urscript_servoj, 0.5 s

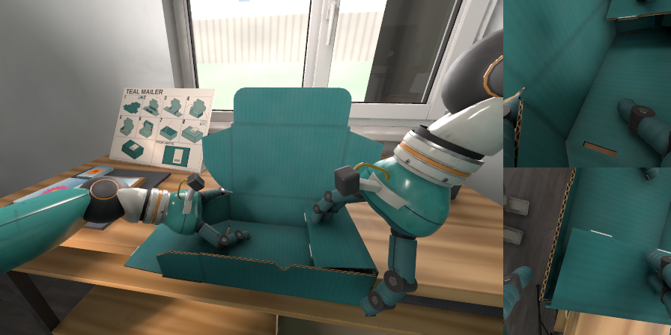R joints 41 31 -29 114 53 -100 38, 413 -87 846, 11 31 -95, 94 28 20, 112, tips 0 -63 146, 12 63 147, -12 69 145. L joints 27 34 -26 90 89 -41 14, 514 82 806, 42 -81 -40, -90 -33 -29, 52, tips 0 38 144, 12 -33 147, -12 -28 147. Torso joints 477. Base. Head 8 24. Camera 199 13 1065, 91 13 -41, 14 -99 0
servoj([0.7084, 0.5460, -0.5082, 1.9912, 0.9276, -1.7385, 0.6707]) # right
rq_move(28) # right
set_thumb([0.000, -0.063, 0.146]) # right
set_index([0.012, 0.063, 0.147]) # right
set_middle([-0.012, 0.069, 0.145]) # right
servoj([0.4739, 0.5966, -0.4458, 1.5684, 1.5452, -0.7137, 0.2460]) # left
rq_move(151) # left
set_thumb([0.000, 0.038, 0.144]) # left
set_index([0.012, -0.033, 0.147]) # left
set_middle([-0.012, -0.028, 0.147]) # left
set_torso([0.477])
set_base([0.000, 0.000, 0.0000])
set_head([0.1410, 0.4180])

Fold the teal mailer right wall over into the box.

servoj([0.8799, 0.6856, -0.6883, 1.8502, 1.0985, -1.7286, -0.1235]) # right
rq_move(38) # right
set_thumb([0.000, -0.064, 0.146]) # right
set_middle([-0.012, 0.057, 0.148]) # right
servoj([0.4690, 0.5955, -0.4556, 1.5586, 1.5289, -0.7111, 0.2335]) # left
rq_move(149) # left
set_thumb([0.000, 0.041, 0.145]) # left
set_index([0.013, -0.030, 0.147]) # left
set_middle([-0.012, -0.026, 0.146]) # left
set_base([0.000, 0.000, -0.0001])
set_head([0.1382, 0.4166])
